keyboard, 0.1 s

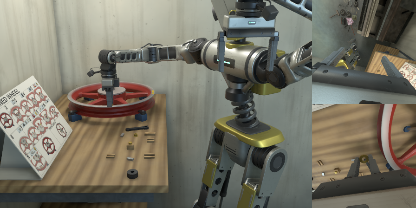R -212 485 1448, 0 100 0, 2 0 100, 27. L 218 183 820, 0 100 0, -100 0 -3, 110. Base. Camera 616, 0 32 95, 100 1 0

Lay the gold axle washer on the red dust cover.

R> a3 r6 w23 x27
